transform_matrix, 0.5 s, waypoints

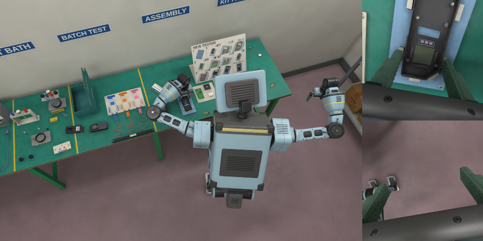R 419 -561 94, 0 0 -100, -1 -100 0, 110. L 418 374 30, -13 -5 -99, -35 94 0, 63. Base. Camera -637 311 1733, 46 4 -89, 6 -100 -1
right matrix: 1.000 -0.009 0.002 0.419 -0.009 -1.000 0.004 -0.561 0.002 -0.004 -1.000 0.094; gripper: 0.110
left matrix: -0.927 -0.352 -0.130 0.418 -0.349 0.936 -0.046 0.374 0.138 0.002 -0.990 0.030; gripper: 0.063
base: 0.000 0.000 0.000

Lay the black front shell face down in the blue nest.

left matrix: -0.898 -0.423 -0.120 0.421 -0.420 0.906 -0.054 0.363 0.132 0.002 -0.991 0.054; gripper: 0.046
